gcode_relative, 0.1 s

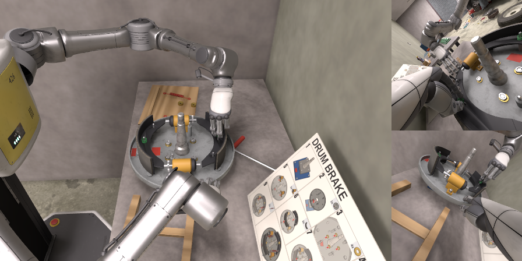R 632 -195 78, 0 0 -100, 17 99 0, 39, tips 31 105 101, 29 155 105, 5 166 109, -19 156 105. L 704 76 161, 10 -3 -99, 21 98 0, 6, tips 16 -38 134, 25 -60 136, 6 -61 134, -11 -46 60. Base. Camera 584 -663 804, 5 76 -65, 100 -6 0

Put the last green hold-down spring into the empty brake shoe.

T1 G91 G1 X0.0 Y0.0 Z0.0 A0.0 B0.0 C0.0 S37.4
T1 M100 (middle) 0.0 -2.1 2.8
T2 G91 G1 X0.3 Y0.3 Z-5.5 A0.0 B0.0 C0.0 S0.0
